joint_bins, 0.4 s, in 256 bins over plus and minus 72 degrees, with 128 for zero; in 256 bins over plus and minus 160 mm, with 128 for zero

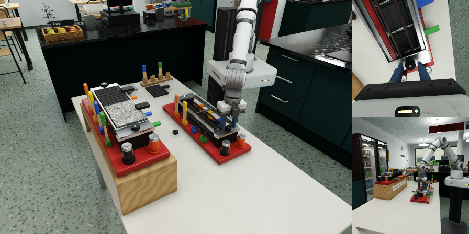R joints 33 40 104 0 36 -32, 512 -290 125, 0 0 -100, 2 100 0, 38. Torso joints 611. Base. Camera 1233 -729 719, -80 22 -56, 27 96 0

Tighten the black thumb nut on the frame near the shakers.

128 128 128 128 128 174 0 128 128 128 128
